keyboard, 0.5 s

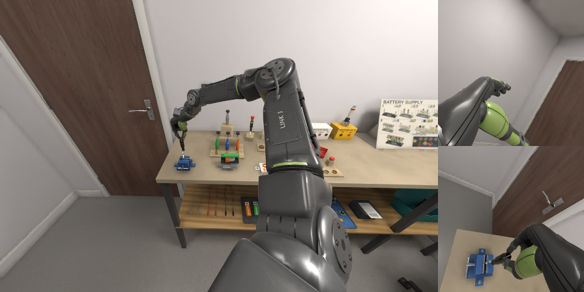R -179 361 590, -1 100 1, -88 -1 48, 3, tips 16 35 124, 16 60 125, 6 45 63, -10 43 56, -22 41 51. L -477 59 -70, -25 16 95, 90 40 17, 96, tips 15 12 123, 21 -106 124, 4 -106 125, -13 -107 122, -28 -104 102. Base. Head -53 35. Camera 1394, 0 57 82, 100 0 0

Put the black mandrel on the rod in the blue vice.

R> a5 f9 w1 x3
